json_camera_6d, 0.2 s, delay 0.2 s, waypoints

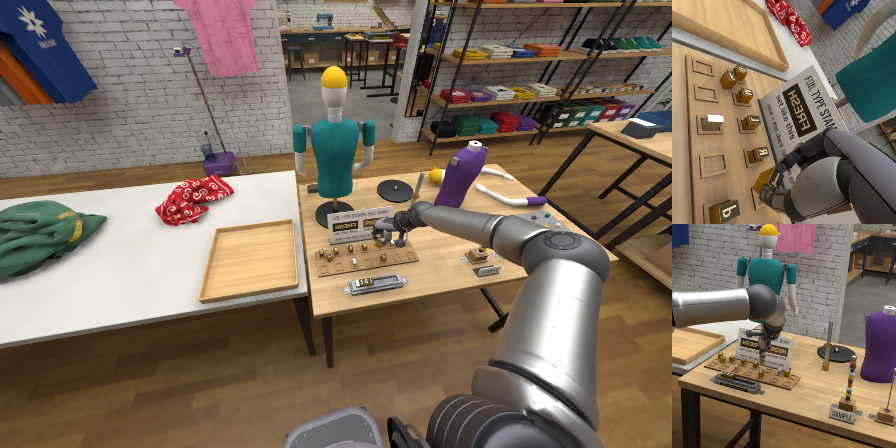R 148 59 755, -1 72 69, -72 -49 50, 6, tips 13 26 104, 14 53 105, 5 37 54, -9 35 48. Camera 663, 0 -70 -72
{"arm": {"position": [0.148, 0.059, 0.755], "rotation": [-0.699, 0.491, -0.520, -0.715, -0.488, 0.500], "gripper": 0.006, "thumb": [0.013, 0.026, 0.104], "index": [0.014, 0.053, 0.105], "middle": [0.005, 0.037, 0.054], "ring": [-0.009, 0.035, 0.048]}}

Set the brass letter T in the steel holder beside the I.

{"arm": {"position": [0.141, 0.089, 0.722], "rotation": [0.151, 0.681, -0.716, -0.988, 0.112, -0.102], "gripper": 0.000, "thumb": [0.014, 0.042, 0.099], "index": [0.015, 0.038, 0.100], "middle": [0.005, 0.038, 0.053], "ring": [-0.009, 0.035, 0.047]}}
